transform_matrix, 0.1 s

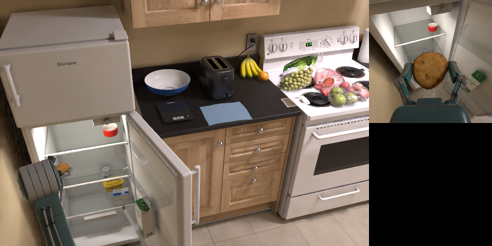R 560 26 546, 91 -34 -24, -35 -94 0, 58. Base. Camera -638 -141 1496, 80 -24 -55, -29 -96 -1
matrix: 0.225 -0.351 0.909 0.560 -0.085 -0.936 -0.340 0.026 0.971 -0.001 -0.241 0.546; gripper: 0.058
base: 0.000 0.000 0.000

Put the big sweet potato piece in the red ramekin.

matrix: 0.101 -0.447 0.889 0.562 -0.048 -0.895 -0.444 0.018 0.994 0.003 -0.112 0.520; gripper: 0.048
